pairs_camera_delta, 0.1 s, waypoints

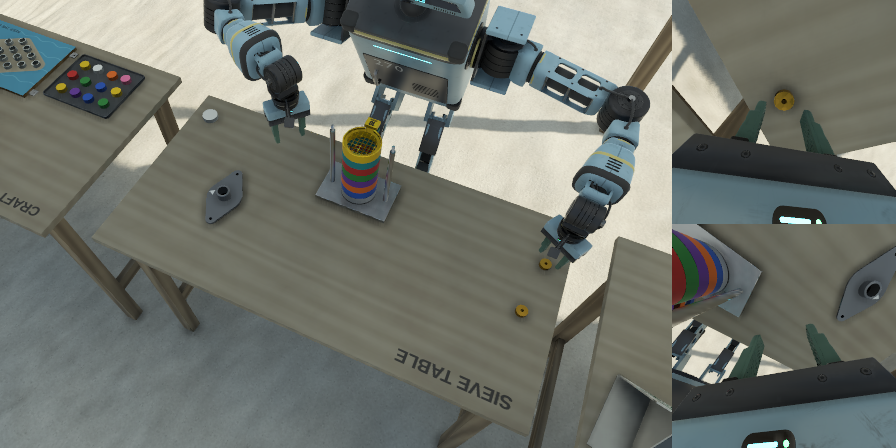R -126 -243 1369, 0 52 85, -92 32 -20, 60. L 575 86 1347, -1 52 85, -55 -72 43, 49. Base. Camera 1241, 1 -52 -85

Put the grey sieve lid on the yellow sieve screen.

R: position x=-37 y=+26 z=+16 rotation rx=-0.1 ry=-5.9 rz=-9.3 | L: position x=+0 y=+0 z=+0 | base forward=+0 left=+0 turn_left=+0.0
